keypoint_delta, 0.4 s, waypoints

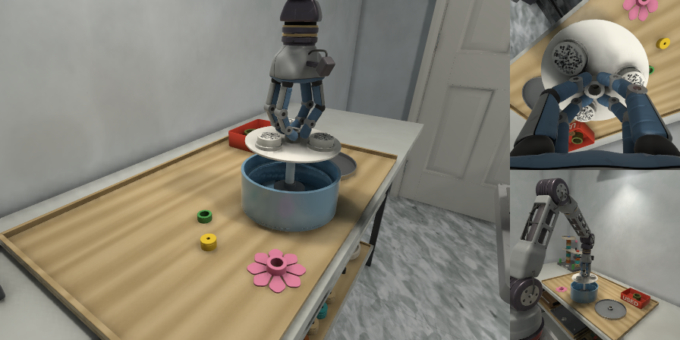R 75 183 552, 0 100 0, -90 0 -44, 6, tips 19 -12 146, 18 10 147, -18 10 146, -18 -11 146. Base. Camera 362, 1 44 90, 100 -1 0

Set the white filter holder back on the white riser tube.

R500520500494500497505500503t500505498i500491496m500494498r500508497
